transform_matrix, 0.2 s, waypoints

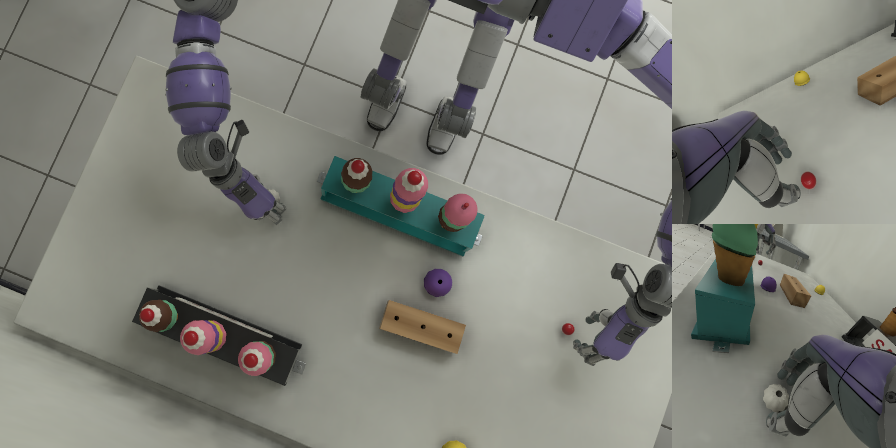R 509 -214 761, -15 9 -98, 50 87 0, 46, tips 15 16 124, 24 77 125, 6 77 125, -10 40 66. L 532 473 810, 0 -18 -98, -100 0 0, 36, tips 15 -21 125, 24 -72 125, 6 -73 125, -10 -40 66. Base. Camera 695 16 2256, -12 -5 -99, -37 93 0
right matrix: -0.853 0.500 -0.149 0.509 0.492 0.866 0.087 -0.214 0.173 0.001 -0.985 0.761; gripper: 0.046; thumb: 0.015 0.016 0.124; index: 0.024 0.077 0.125; middle: 0.006 0.077 0.125; ring: -0.010 0.040 0.066
left matrix: 0.001 -1.000 0.002 0.532 -0.984 -0.002 -0.176 0.473 0.176 -0.001 -0.984 0.810; gripper: 0.036; thumb: 0.015 -0.021 0.125; index: 0.024 -0.072 0.125; middle: 0.006 -0.073 0.125; ring: -0.010 -0.040 0.066
base: 0.000 0.000 0.000

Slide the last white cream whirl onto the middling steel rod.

right matrix: -0.853 0.500 -0.148 0.507 0.493 0.866 0.087 -0.213 0.172 0.001 -0.985 0.756; index: 0.024 0.078 0.126; middle: 0.006 0.077 0.126; ring: -0.009 0.040 0.066
left matrix: 0.001 -1.000 0.001 0.532 -0.984 -0.002 -0.176 0.473 0.176 -0.001 -0.984 0.810; gripper: 0.037; thumb: 0.015 -0.021 0.124; index: 0.024 -0.073 0.125; ring: -0.010 -0.041 0.066
